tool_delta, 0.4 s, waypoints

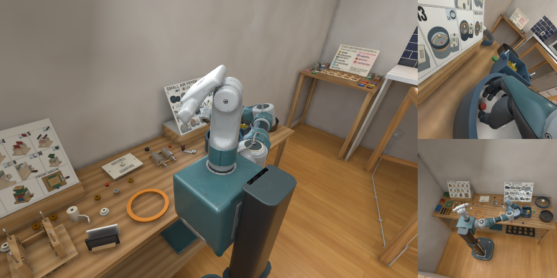R 83 747 1151, 0 100 1, 70 -1 71, 31, tips 15 23 124, 24 68 125, 6 69 125, -10 41 64, -22 40 57. Base. Camera 815, 3 55 83, 100 -5 0

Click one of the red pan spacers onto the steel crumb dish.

R497516490480500500497t500502500i500500500m500499500r500499502l500500502
